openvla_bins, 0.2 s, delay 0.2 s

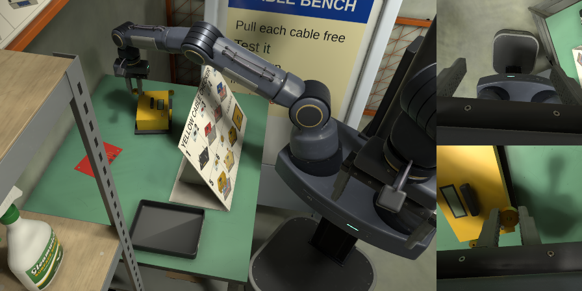R -297 -197 1335, -4 67 74, -100 -8 2, 23. L 234 105 561, -3 67 74, -75 -51 42, 110. Base. Camera 987, 4 -67 -74

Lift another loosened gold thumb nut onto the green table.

116 157 122 126 179 187 0 128 128 128 128 128 128 255 128 128 128
